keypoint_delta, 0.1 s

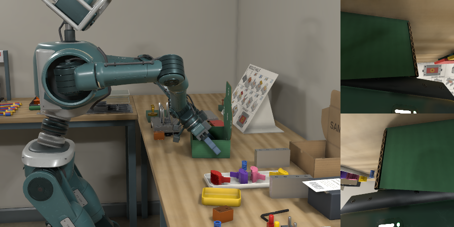R 172 505 1672, 67 73 -16, 0 20 98, 22. L 169 509 1887, 65 75 15, 1 -20 98, 25. Base. Camera 1386, 0 21 98, 100 0 0

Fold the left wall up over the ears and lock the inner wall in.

R501504499500500501500500501 L499503498505496499506495508 B500500500
